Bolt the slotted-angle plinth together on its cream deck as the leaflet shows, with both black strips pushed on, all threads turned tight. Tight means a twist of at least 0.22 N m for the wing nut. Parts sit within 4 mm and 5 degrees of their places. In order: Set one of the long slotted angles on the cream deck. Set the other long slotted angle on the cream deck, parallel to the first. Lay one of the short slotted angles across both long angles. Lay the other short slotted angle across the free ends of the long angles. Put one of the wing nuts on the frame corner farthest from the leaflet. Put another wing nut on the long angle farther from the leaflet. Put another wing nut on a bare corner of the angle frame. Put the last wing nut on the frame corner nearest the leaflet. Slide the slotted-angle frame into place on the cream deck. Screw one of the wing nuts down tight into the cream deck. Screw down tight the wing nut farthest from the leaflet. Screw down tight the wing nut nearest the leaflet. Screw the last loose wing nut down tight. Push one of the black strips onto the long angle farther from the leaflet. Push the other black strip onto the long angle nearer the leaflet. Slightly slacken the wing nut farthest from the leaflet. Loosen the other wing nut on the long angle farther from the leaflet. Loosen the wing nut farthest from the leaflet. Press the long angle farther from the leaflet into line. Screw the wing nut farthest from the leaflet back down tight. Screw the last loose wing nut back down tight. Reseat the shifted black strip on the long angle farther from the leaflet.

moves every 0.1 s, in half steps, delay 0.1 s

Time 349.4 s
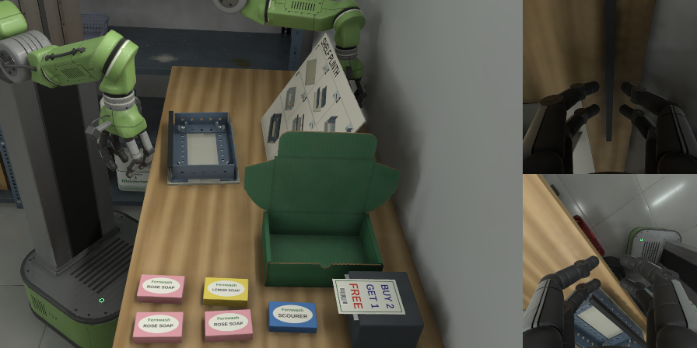C538 R437676477501600500412501548027t518479646i518522647m482522647r482478647e376637518 L569689577513599495599487504028t518522646i518478646m482478646r482522647e485619595

L499518502r500495500
L499522502500498500500t500496500i500504500m500504500r500496500
L499524502500498500500t500496500i500504500m500504500r500496500
L499518502i500504500m500504500r500495500
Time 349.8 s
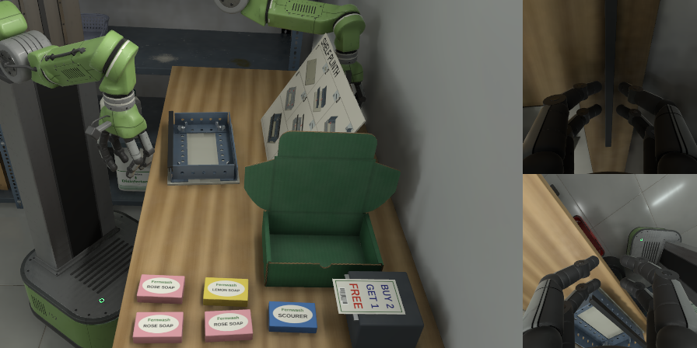C538 R437676477500600500412501548027t518479646i518522647m482522647r482478647e376637518 L569693577513599495599488505020t518518646i518482646m482481646r482517647e486618595

L497508500t500496500i500504500m500504500r500495500
L494502501t500496500i500504500m500504500r500495500
Li500504500m500504500r500495500
L497500500t500501500i500499500m500500501r500499500
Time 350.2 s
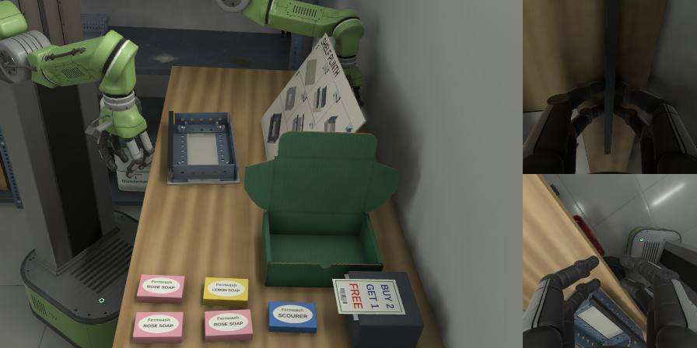C538 R437676477501600500412501548027t518479646i518522647m482522647r482478647e376637518 L570695577513599496599488506011t518513646i518486646m482486646r482512647e487618595

Lt500491496i500514494m500515494r500485493
L497498500t500480490i500528485m500529484r500471483
L497482500t500473484i500537476m500538474r500462473
L496462502t500475485m500537476r500462474
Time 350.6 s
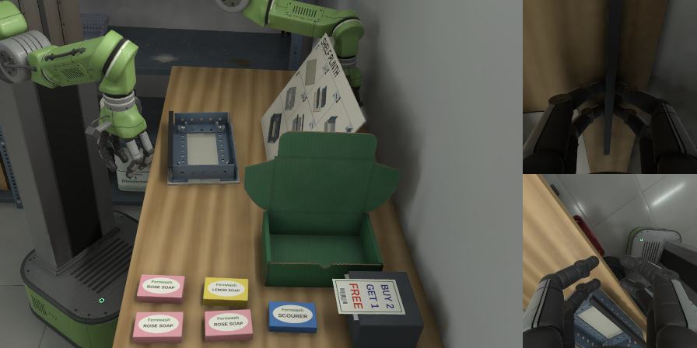C538 R437676477500600500412501548027t518479646i518522647m482522647r482478647e376637518 L569695577513599496599488506006t518511645i518489645m482488646r482510646e487618595

L487440513500502500500i500535478r500464476
L475424528500506500500m500535478
L456424549503508500500
L441428568503512500500
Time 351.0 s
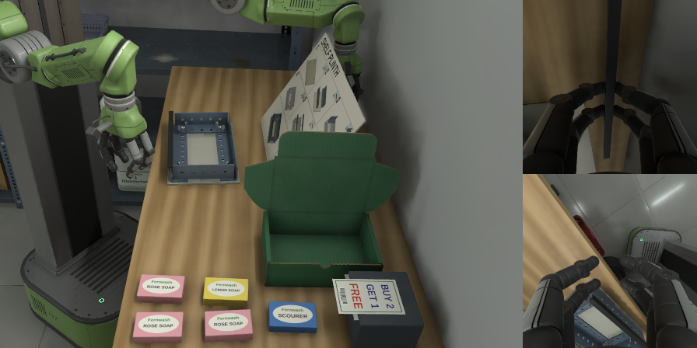C538 R437676476500600500412501548027t518479646i518522647m482522647r482478647e376637519 L568685580513599495599487504005t518510645i518489645m482489645r482509645e483620597

L433432577502514501500
L433434577502514501500
L435434579503512502500
L433434577503512502500
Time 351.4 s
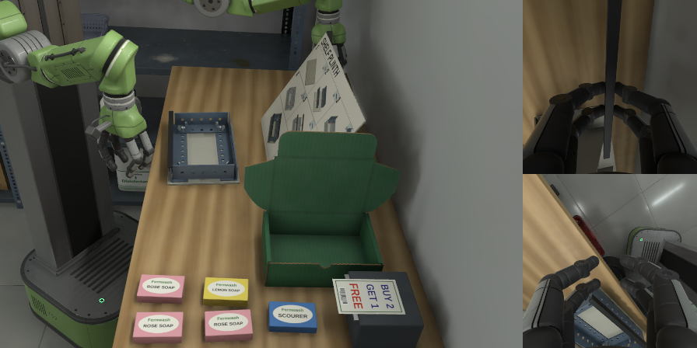C538 R437676477500600500412501548027t518479646i518522647m482522647r482478647e376637518 L555670595514599495599486495005t518510645i518489645m482489645r482509645e471625604

L427434569503514502500
L418438555503512502500
L409454515502506501500
L407474469502500501500
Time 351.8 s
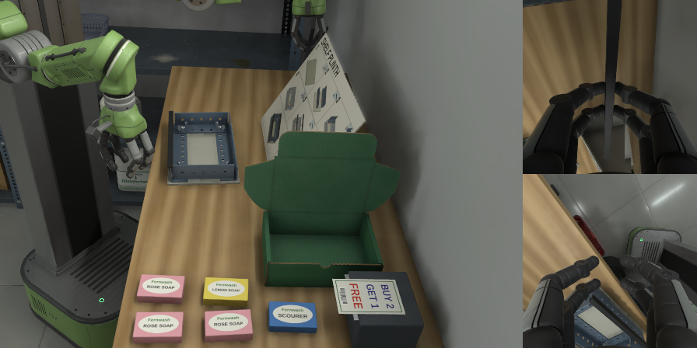C538 R437676477500600500412500548027t518479646i518522647m482522647r482478647e376637518 L540657610513599496598486486005t518510645i518489645m482489645r482509645e460624610

L419498428502496501500
L436514403500492503500
L448526392499488504500
L452530390498488503500
